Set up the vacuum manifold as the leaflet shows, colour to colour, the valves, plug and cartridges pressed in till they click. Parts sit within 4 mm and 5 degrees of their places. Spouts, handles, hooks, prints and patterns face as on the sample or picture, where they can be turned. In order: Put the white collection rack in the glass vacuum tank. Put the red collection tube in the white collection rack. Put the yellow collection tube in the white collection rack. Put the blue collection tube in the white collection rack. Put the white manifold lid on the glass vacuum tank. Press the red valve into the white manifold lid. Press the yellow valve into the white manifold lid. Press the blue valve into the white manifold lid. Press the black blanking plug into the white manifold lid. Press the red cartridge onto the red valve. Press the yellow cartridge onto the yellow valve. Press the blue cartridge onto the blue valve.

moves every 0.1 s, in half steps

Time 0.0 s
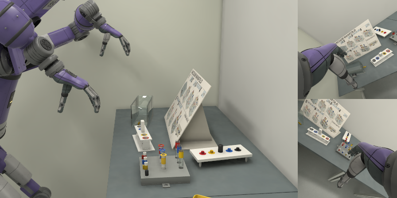C515 R441573505500600500600500510096t515488623i521606624m504606625r487607622e365475484 L460541617500600500400500490096t515512623i521394624m504394625r487393622e407518680

hold
E510497
E536488
E568477
E593469
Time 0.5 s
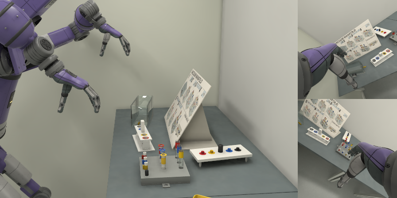C515 R441573505500600500600500510096t515488623i521606624m504606625r487607622e365475484 L461541617500600500400500490096t515512623i521394624m504394625r487393622e407518680

E598467
E583473
E553483
hold
hold
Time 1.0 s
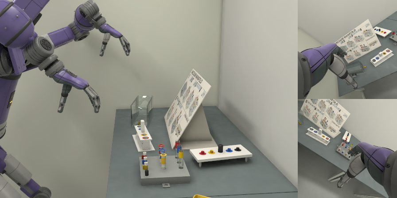C515 R441573505500600500600500510096t515488623i521606624m504606625r487607622e365475484 L460541617500600500400500490096t515512623i521394624m504394625r487393622e407518680

hold
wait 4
Li499500500m500508500r500502501
Li497500500m500530494r500525500
Li495500500m501553474r501555484
Li495500500m502551453r502559458
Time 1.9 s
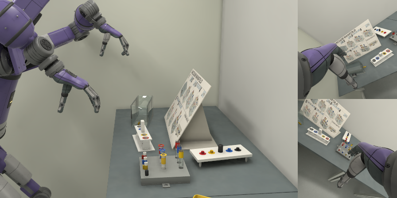C515 R441573505500600500600500510096t515488623i521606624m504606625r487607622e365475484 L461541617500600500400500490087t515512623i518395624m504426618r488422621e407518680

Lm502530457r502538446
Lr501512464
Lr501502484
Lr501500495
Lm500500499
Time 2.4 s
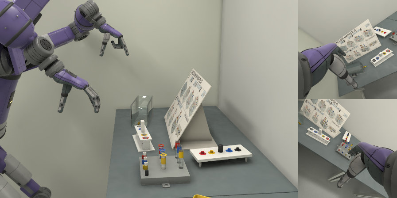C515 R441573505500600500600500510096t515488623i521606624m504606625r487607622e365475484 L461541617500600500400500490072t515512623i515395624m506456575r490460567e407518680

hold
hold
hold
L506510492500508500500t500499500i500504501
L513520482500518500500t500494502i500512502
L521530472500528500500t500488501i500517501
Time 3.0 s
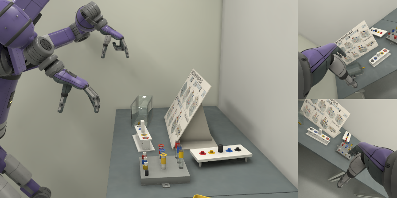C515 R441573505500600500600500510096t515488623i521606624m504606625r487607622e365475484 L463544614500600500400500499065t515509624i515403625m506456574r490459566e408519680

L525538463500534500500t500485501i500514501
L527540460500536500500i500511500
L527540460498538499500t500490500i500512500
L527542460498538499500t500488500i500511500
L529542461500538500500t500488500i500512500
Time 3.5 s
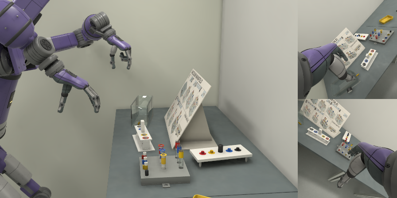C515 R441573505500600500600500510096t515488623i521606624m504606625r487607622e365475484 L470555603500600500406500534034t515489625i515423626m506456574r490459566e413527677

L529542461500538500500t500490500i500505500
L526542462498536499500t500491500i500504500e519524480
L526542462498536499500t500499499i500506499e516520481
L528544462498538499500t501490498i502515497m500500498r500500498e523528471
L529544461500538500500t500497500i499500500m499500500r499500500e522530471
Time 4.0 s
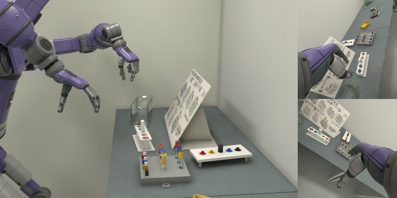C515 R441573505500600500600500510096t515488623i521606624m504606625r487607622e365474484 L478567593499600500424499565016t516477624i516437624m506456573r490459565e419534671

L529548461500538500500t500493499i500503499m500500499r499500500
L529544461499536497500t499501501i499492501m500500501r500500501
L526550462499536497500
L526550462500538500500
L528552462500536500500t500501500
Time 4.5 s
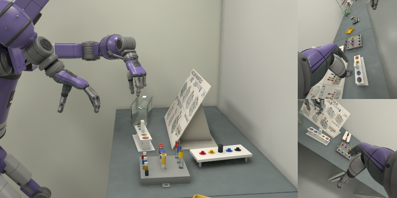C515 R441573505500600500600500510096t515488623i521606624m504606625r487607622e365475483 L485580582499600500452499588019t515477624i515429625m506456574r490459566e426543659

L529556461500536500500
L526560462501536498500
L524568465499534497500
L522574471499530497500
L513558482501518498500
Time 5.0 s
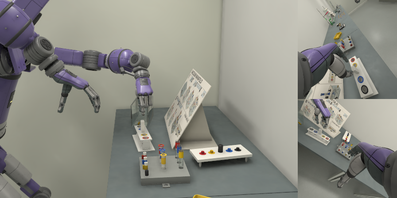C515 R441573505500600500600500510096t515488623i521606624m504606625r487607622e365475483 L492598572500600500480500598020t515477624i515429625m506456574r490459566e430552641

L505538494
L500518500500502500500
hold
L500500500
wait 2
L502508501
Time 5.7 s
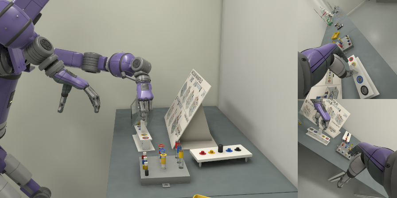C515 R441573505500600500600500510096t515488623i521606624m504606625r487607622e365475483 L492602572500600500482500598020t515477624i515429625m506456574r490459566e430555638

L502518501
L502526501501500498500
L502528501
L500526500e500506500
L498522499
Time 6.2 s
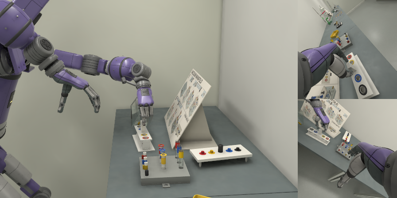C515 R441573505500600500600500510096t515488623i521606624m504606625r487607622e365475484 L492608572500600500482500598020t515477624i515429625m506456574r490459566e430557637

L500510500
hold
hold
L500500500t500497500i500501500
Lt500492500i500507500
Lt500488500i500511500
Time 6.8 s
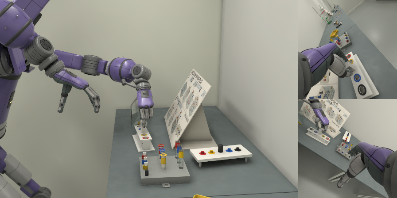C515 R441573505500600500600500510096t515488623i521606624m504606625r487607622e365474484 L492610572500600500482500598016t515474624i515431625m506456574r490459566e430558637

Li500511500
Lt500499499i500501499
Lt501495498i501504498m500500498r500500498
Lt501490496i502509496m500500497r500500497
Lt501489497
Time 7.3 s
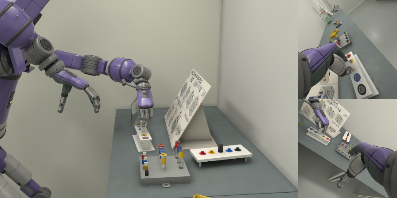C515 R441573505500600500600500510096t515488623i521606624m504606625r487607622e365474484 L492610572500600500482500598008t515469624i516436625m506456572r490459564e430558637

L500496500t501489497i501511497m500500497r500500497
L500484500t501489497m500500497r500500497
L500466500m500500497
L500438504500496500500m500500497r500500497
L499412511500492500500
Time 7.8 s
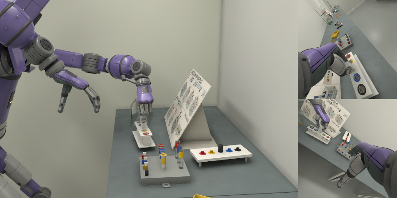C515 R441573505500600500600500510096t515488623i521606624m504606625r487607622e365474484 L492603572500600500481500598008t515469624i515437625m506456568r490459560e430555639

L496402525500486500500m500500497r500499497
L496400538500478500500e493452555
L495414551499470502500m500500497r500499498e489452562
L495430560499466502500e483458565
L494448562499464502500
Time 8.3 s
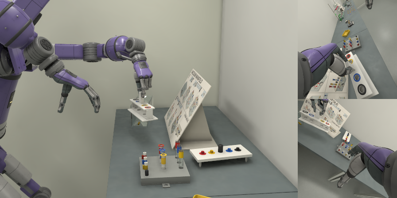C515 R441573505500600500600500510096t515488623i521606624m504606625r487607622e365475484 L491579584500600500459500591008t515469624i515437625m507456564r490458557e428543653

L493458563500464500500m500499499r499499499
L493470563500462500500
L493478563500462500500
L494482564500462500500
L494486564499464502500
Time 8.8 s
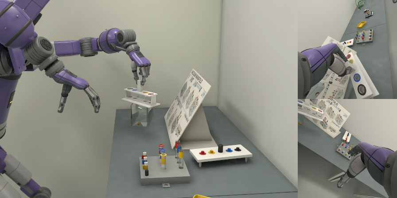C515 R441573505500600500600500510096t515488623i521606624m504606625r487607622e365475484 L489571601501600500430500571008t515469624i515437625m507455563r489457556e420538669

L494490564499464502500
L494494562500464500500e469486540
L494502562500462500500
L494508562502464501500
L495516545502474501500
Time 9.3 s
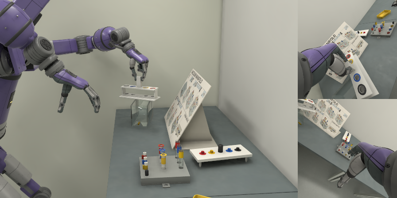C515 R441573505500600500600500510096t515488623i521606624m504606625r487607622e365474484 L488571619500600500410500543008t515469624i515437625m507455563r489457556e412537679

L497522523500486500500
L498514508
L501504503500498500500
L500498500
hold
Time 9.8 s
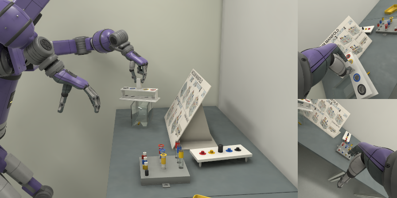C515 R441573505500600500600500510096t515488623i521606624m504606625r487607622e365474484 L487574622500600500407500536008t515469624i515437625m507455563r489457556e410538681

hold
B500498500
B501493499
B502488499
B503484499
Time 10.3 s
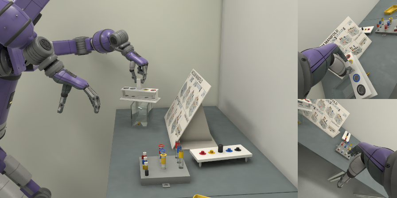C515 R441573502500600500600500510096t515488623i521606624m504606625r487607622e365474482 L488574619500600500407500537008t515469624i515437625m507455563r489457556e411538679

B504480498
B505476497
B506472497
B506469497
B506467497
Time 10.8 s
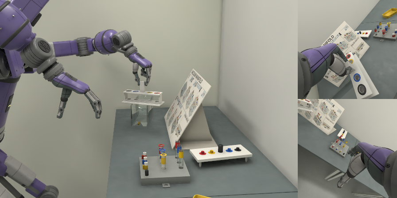C515 R445573488500600500600500509096t515488623i521606624m504606625r487607622e369474468 L493574604500600500407500537008t515469624i515437625m507455563r489457556e416538664

B507465497
B507464497
B507464497
B507463497
B507463496
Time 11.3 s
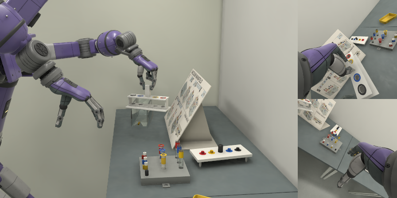C515 R449573469500600500600500508096t515488623i521606624m504606625r487607622e373474448 L498574585500600500408500538008t515469624i515437625m507455563r489457556e423538644

B507464496
B506466497
B506469497
B505472497
B505475498
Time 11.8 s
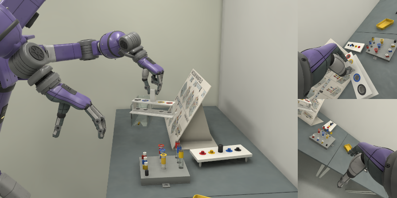C515 R453573448500600500600500506096t515488623i521606624m504606625r487607622e377474430 L504574563500600500408500540008t515469624i515437625m507455563r489457556e429538625

B504479498
B504483498
B503487499
B501492500
B500496500
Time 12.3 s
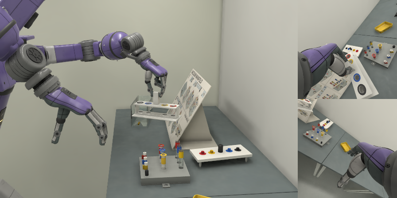C515 R455573439500600500600500506096t515488623i521606624m504606625r487607622e378474422 L506574554500600500408500540008t515469624i515437625m507455563r489457556e432538617

hold
hold
hold
hold
hold
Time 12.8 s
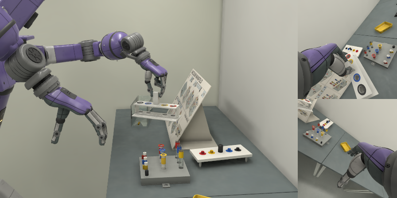C515 R455573439500600500600500506096t515488623i521606624m504606625r487607622e378474421 L506574554500600500408500540008t515469624i515437625m507455563r489457556e432538616

L496498514500492500500
L495498531500482500500t500489497
L492498547500474500500
L489496559500466500500
L488496560500462500500
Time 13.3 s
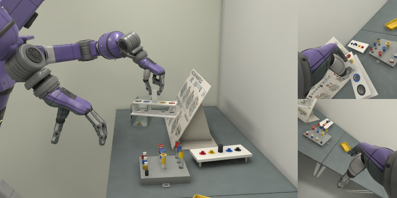C515 R455573439500600500600500506096t515488623i521606624m504606625r487607622e378474421 L504574563500600500402500522008t514469624i515437625m507455563r489457556e427538621

L489498563500462500500
L489498563500464500500
L489498563500462500500e477492518
L489498563502462501500e477490518
L489496563502462501500
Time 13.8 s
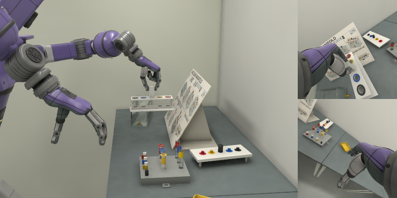C515 R455573439500600500600500506096t515488623i521606624m504606625r487607622e378474421 L502573580501600500401500486008t514469624i515436625m507455563r489457556e420537626

L488496565500462500500
L488496565500462500500
L489498563502462501500
L489498563500462500500
L489498563500462500500
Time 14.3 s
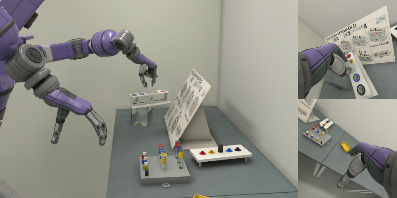C515 R455573439500600500600500506096t515488623i521606624m504606625r487607622e378474422 L498573598501600500412500452008t514469624i515436625m507455563r489457556e415537630

L489498563502462501500
L489498563502464501500e491492505
L487498562500464500500
L489498563500462500500
L489500563500462500500
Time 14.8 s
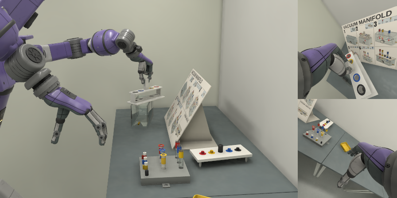C515 R455573439500600500600500506096t515488623i521606624m504606625r487607622e378474421 L495573615500600500434500424008t514469624i515436625m507455563r489457556e412536632

L489500563500462500500
L488502565500462500500
L489504563502462501500
L488508560502462501500
L489512563500462500500e503500499
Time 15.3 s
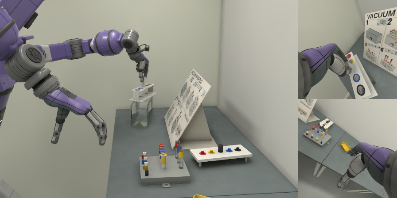C515 R455573439500600500600500506096t515488623i521606624m504606625r487607622e378474421 L492574633500600500466500406008t514469624i515436625m507455563r489457556e412537632

L489518559500466500500e503498499
L493522541502476501500
L497524521502488501500
L499514506500496500500
L499504502
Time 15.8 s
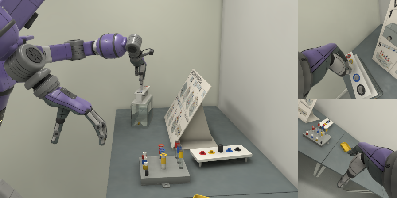C515 R455573439500600500600500506096t515488623i521606624m504606625r487607622e378474422 L490580642500600500485500401008t514469624i515436625m507455563r489457556e412538632

hold
hold
L500498500500498500500
L500500500t502489497
L500502500500498500500
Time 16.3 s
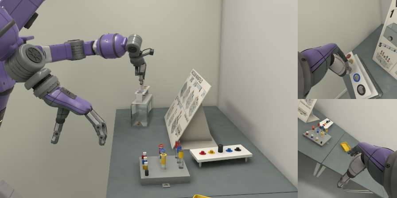C515 R455573439500600500600500506096t515488623i521606624m504606625r487607622e378474422 L490580643500600500486500401008t514469624i515436625m507455563r489457556e412538631

L500502500500498500500
L500504500
L500506500
L499508502
L499508502
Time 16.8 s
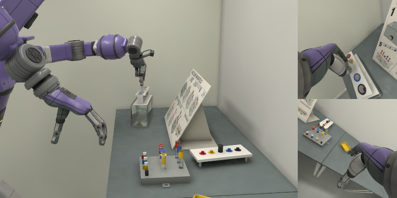C515 R455573439500600500600500506096t515488623i521606624m504606625r487607622e378474422 L490581643500600500487500401008t515469624i515437625m507455563r489457556e412539631

L500506500
hold
hold
hold
L500498500
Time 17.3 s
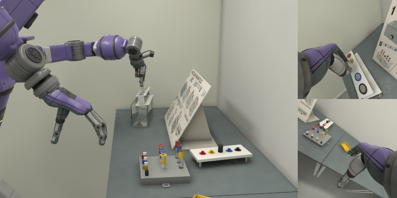C515 R455573439500600500600500506096t515488623i521606624m504606625r487607622e378474422 L490582643500600500487500401008t515469624i515437625m507455563r489457556e412539631

L500496500
L502492501
L500490500
L500492500
L500492500
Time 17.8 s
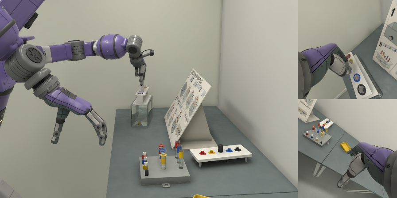C515 R455573439500600500600500506096t515488623i521606624m504606625r487607622e378474422 L490581643500600500486500401008t515469624i515437625m507455563r489457556e413539631

hold
hold
hold
hold
L499498497
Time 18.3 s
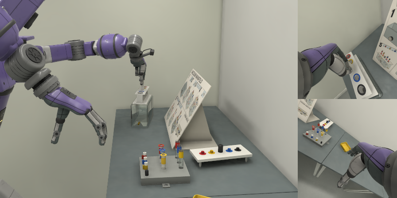C515 R455573439500600500600500506096t515488623i521606624m504606625r487607622e378474422 L491580643500600500486500401008t515469624i515437625m507455563r489457556e413538631

L499498497500502500500
L498498499500504500500
L498502499
L500506500
L500508500
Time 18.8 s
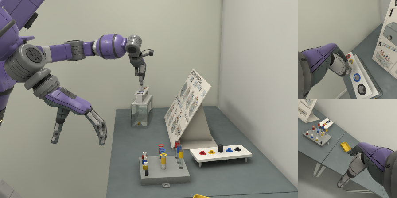C515 R455573439500600500600500506096t515488623i521606624m504606625r487607622e378474422 L490581643500600500485500401008t515469624i515437625m507455563r489457556e412539632

L500508500
L500506500
hold
hold
hold
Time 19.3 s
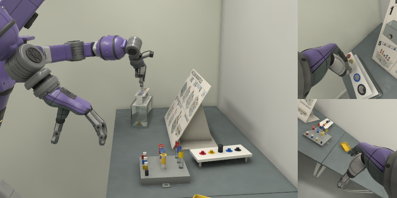C515 R455573439500600500600500506096t515488623i521606624m504606625r487607622e378474422 L490582643500600500485500401008t515469624i515437625m507455563r489457556e412539632

L500510500
L500526500
L500548500
L500564500
L500570500e501518498
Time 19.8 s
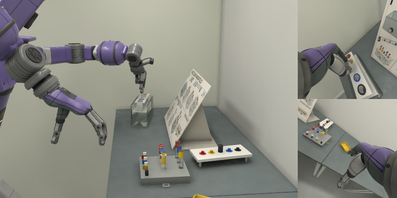C515 R455573439500600500600500506096t515488623i521606624m504606625r487607622e378474422 L490592643500600500485500401008t515469624i515437625m507455563r489457556e412543632

L500568500e503514497
L499558497
L498546499
L499528502
L500518500
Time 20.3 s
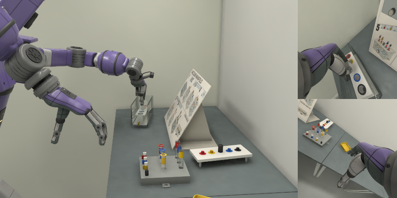C515 R455573439500600500600500506096t515488623i521606624m504606625r487607622e378474422 L490607643500600500485500401008t515469624i515437625m507455563r489457556e413547631

hold
hold
L500500500
hold
L500502500t500492498i501508498
Lt500497499i500503499
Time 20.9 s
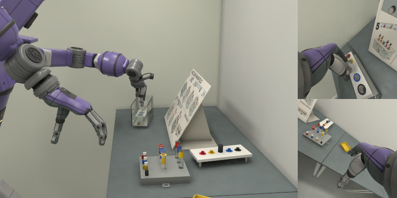C515 R455573439500600500600500506096t515488623i521606624m504606625r487607622e378474422 L490608643500600500485500401008t515469624i515436625m507455563r489457556e413547631

L500500500t500501500i500499500
Lt500501500i500499500
Lt500502500i500498500
Lt500502500i500498500
hold
Lt501503500m500501503r500501503
Li500499500m500500506r501502506
L500498500m500500506r501503507
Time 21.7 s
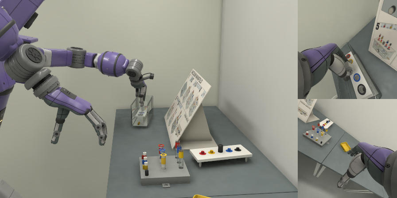C515 R455573439500600500600500506096t515488623i521606624m504606625r487607622e378474422 L490608643500600500485500401015t515474624i515432625m507456567r490459560e413547631

L500494500m500503505r500501506
L500484500m500502504r500500504
L501470498i500499500m500500505r500500503
L502448490500502500500t500496500i500503500m500499503r500500501
L506434476500504500500t500500501i500500501r500500501
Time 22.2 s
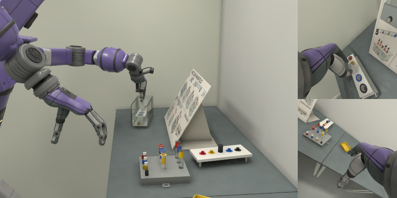C515 R455573439500600500600500506096t515488623i521606624m504606625r487607622e378474422 L491599641500600500484500401013t515473624i515433625m507457574r490460565e412545631

L515446448500510500500t500497500i500503500
L523470420500516500500t500502500i500499500
L528492403500520500500e537498477
L531502398500520500500e541498472
L531506393500520500500e545502468
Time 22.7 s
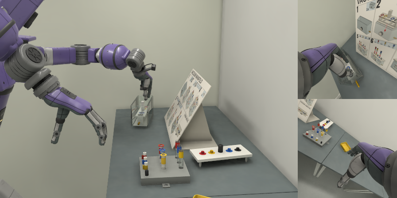C515 R455573439500600500600500506096t515488623i521606624m504606625r487607622e378475421 L498594617500600500468500405015t515474624i515432625m507457574r490460566e419543627

L528510394500520500500e544506465
L529508397500520500500e544506461
L531508393500522500500e547508455
L530508395500522500500e546506453
L529508397499520502500e545506448
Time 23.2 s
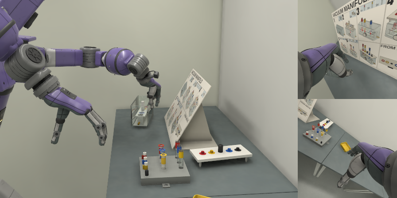C515 R455573439500600500600500506096t515488623i521606624m504606625r487607622e378474421 L506596588500600501450501413015t515474624i515432625m507457574r490460566e432545615

L530506395499520502500e543504445
L529506392498522499500e542504440
L530506395499522497500e539504439
L531508393500522500500e538506430
L529508397500520500500e536504426
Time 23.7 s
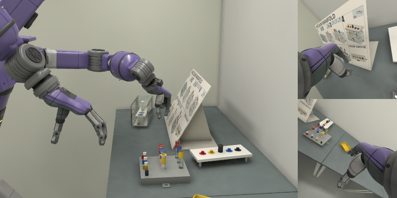C515 R455573439500600500600500506096t515488623i521606624m504606625r487607622e378474422 L514598560500600500434500425015t515474624i515432625m507457574r490460566e444546597

L529508397500520500500
L531510393498522499500
L529512397499520497500
L528518399501520498500
L527524400500520500500e512506411
